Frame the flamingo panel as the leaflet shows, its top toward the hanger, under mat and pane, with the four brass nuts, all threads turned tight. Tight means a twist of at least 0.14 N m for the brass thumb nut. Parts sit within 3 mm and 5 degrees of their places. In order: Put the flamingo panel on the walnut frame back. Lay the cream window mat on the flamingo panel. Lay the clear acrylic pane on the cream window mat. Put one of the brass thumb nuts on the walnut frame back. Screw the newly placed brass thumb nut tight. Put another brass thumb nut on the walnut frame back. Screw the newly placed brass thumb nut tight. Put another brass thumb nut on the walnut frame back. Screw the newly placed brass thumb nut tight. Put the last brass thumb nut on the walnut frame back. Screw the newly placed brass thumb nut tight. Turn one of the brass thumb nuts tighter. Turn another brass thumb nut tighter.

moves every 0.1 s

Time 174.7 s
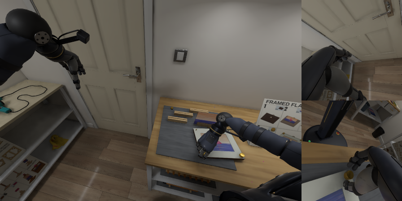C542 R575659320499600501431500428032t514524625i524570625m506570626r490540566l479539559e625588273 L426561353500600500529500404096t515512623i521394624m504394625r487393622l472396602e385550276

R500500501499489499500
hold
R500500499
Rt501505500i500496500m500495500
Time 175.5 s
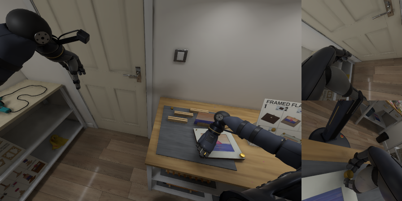C542 R575659320500600500433500425018t515529625i524563625m506562626r490540566l479539559e623589275 L426561353500600500529500404096t515512623i521394624m504394625r487393622l472396602e386550276

Rt500499500i500495500m500494500
R500500500500501500500i499495500m500499499
R501500500501502500500i499494500
R501500501501505500500t500506498i499498499m500496498r500500499
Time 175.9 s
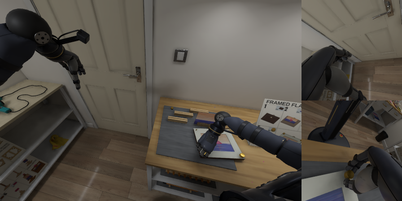C542 R576660320500600500431500427017t515528625i524559626m506561625r490540566l479539559e624589275 L426561353500600500529500404096t515512623i521394624m504394625r487393622l472396602e386550276

R500500501500512500500t501511497i499496498m500493498r500500497l500501498
R500500501500521500500t501515496i499494497m500491497l501500497
R500500500500531500500t501512497r500500497l501501497
R500499500500540500500t501509498i499495498m500493497r500500497l501501497e514479475
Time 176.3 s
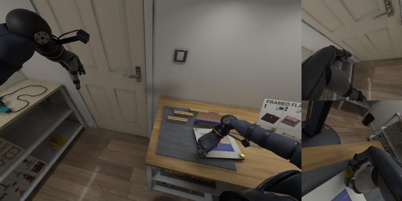C542 R575660320500600500410500457014t515531624i524559625m506560626r490540563l479540556e627584270 L426561353500600500529500404096t515512623i521394624m504394625r487393622l472396602e386550276

R500499500500545500500t501511497i498494498m500492497r500500497e510492463
R500500500500546500500t501512497r500500497l500500498e505504454
R500500500501548500500t501513496m499492496r500500497l500500498
R500500500501550500500l500500498e498507451
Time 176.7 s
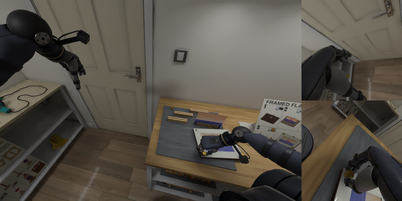C542 R575660320500600500403500526014t515531624i524559625m506559625r490540559l479540553e630584252 L426561353500600500529500404096t515512623i521394624m504394625r487393622l472396602e385550276

R500499500500552500500r500501498l500501498e484528442
R500499500500552500500i499493498m500492497r500501498e470544440
R500499500500552500500e459549446
R500499500500553500500
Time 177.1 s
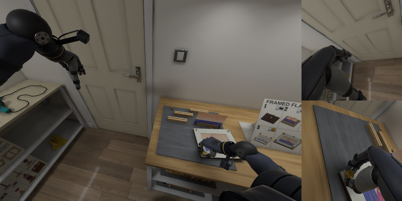C542 R575660320500600500449500586013t515531624i524559625m506560626r490541557l479541552e619599228 L426561353500600500529500404096t515512623i521394624m504394625r487393622l472396602e385550276

R500499501500554499500m500491496r499501499l500501499e430559464
R499499501500554499500
R499500501500554499500e418550492
R498500500499553500500e443534508
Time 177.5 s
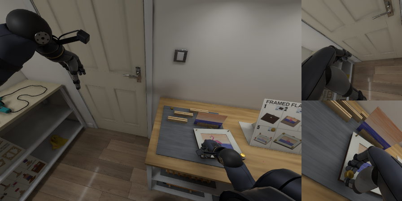C542 R576660320500600500527500596013t515531624i524559625m506559625r490542556l478542551e587622217 L426561353500600500529500404096t515512623i521394624m504394625r487393622l472396602e386550276

R498499500499553500500e471522523
R498500501499554500500e487518535
R499500501499554499500e490517545
R499499501499553499500e484517549
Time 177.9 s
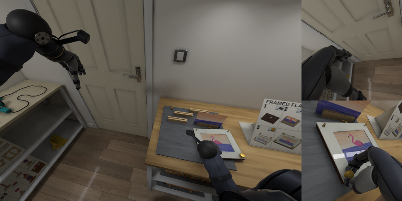C542 R575660320499600501588500547014t515530624i524559625m506559625r490542556l478542551e577631230 L426561353500600500529500404096t515512623i521394624m504394625r487393622l472396602e385550276

R499499501499547499500e474516543
R498499501499527500500
Rt501514496i499495498r500501499
Rt501511497i499497499m499493497
